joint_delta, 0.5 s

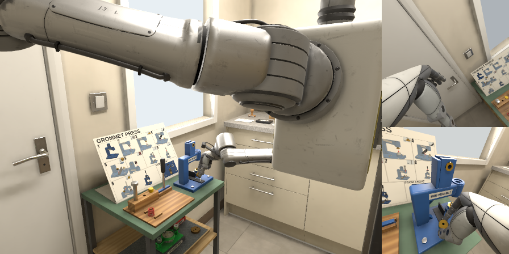R joints 11 36 -40 108 -4 -73 104, 596 -256 850, 28 31 -91, 71 -70 -2, 9, tips 16 32 134, 17 68 135, 7 48 68, -11 47 60. L joints 89 64 -37 110 80 -108 61, 616 236 1448, 0 0 -100, -100 0 0, 104, tips 9 10 133, 25 -112 135, 6 -113 135, -11 -113 131. Torso joints 830. Camera -46 585 1342, 62 -75 -24, -77 -63 -1

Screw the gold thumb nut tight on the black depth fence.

R495526507474525558484491t501513496i502488496m500500500r499499500 L501500500500500499500500
